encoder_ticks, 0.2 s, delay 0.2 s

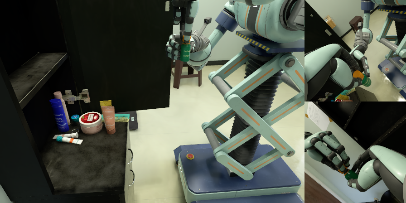R joints 30 6 -57 121 -2 -39 111, 421 210 367, 0 100 -3, 99 0 16, 19, tips 17 30 124, 21 64 124, 4 62 125, -12 59 121. L joints 104 64 -83 110 131 -81 -47, 421 219 408, -1 -1 -100, 12 99 -1, 13, tips 15 -30 124, 24 -59 126, 6 -57 126, -10 -43 55. Torso joints 277. Camera 557 781 540, -6 -85 -52, -100 7 0
2386,2114,1398,3421,2021,1604,3307,19,17,30,124,21,64,124,4,62,125,-12,59,121,3237,2777,1100,3296,3537,1129,1508,13,15,-30,124,24,-59,126,6,-57,126,-10,-43,55,277

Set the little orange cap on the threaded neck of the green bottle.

2387,2114,1398,3421,2022,1604,3307,4,18,59,113,21,50,120,5,51,120,-12,55,119,3215,2737,1117,3252,3571,1056,1390,0,17,-44,120,22,-51,123,6,-53,124,-10,-43,56,277
